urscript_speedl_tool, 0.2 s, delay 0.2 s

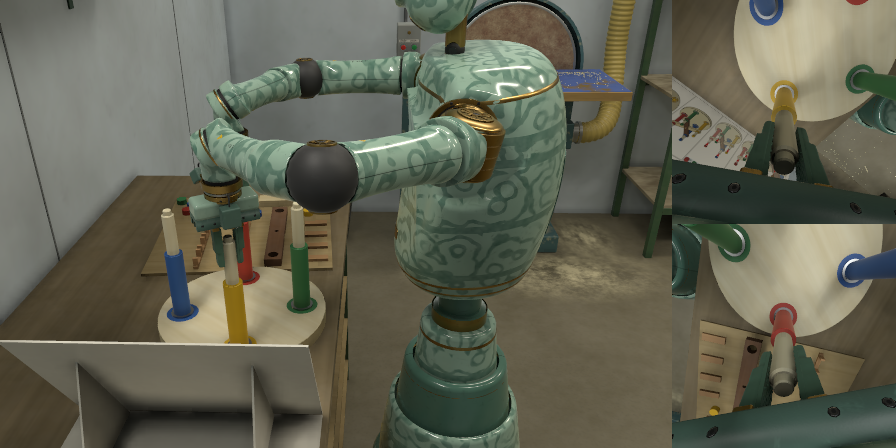R -223 544 1213, -1 100 0, -87 0 -49, 23. L -201 545 962, 0 100 0, 90 0 43, 23. Base. Camera 769, -1 45 89, 100 2 0

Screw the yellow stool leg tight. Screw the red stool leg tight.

speedl(in_tool([-0.001, -0.002, 0.000, -0.02, -0.03, 2.01]), a=5) # right
rq_move(220) # right
speedl(in_tool([-0.003, 0.003, 0.000, -0.01, -0.01, 1.99]), a=5) # left
rq_move(224) # left
set_base([0.000, 0.000, 0.00])
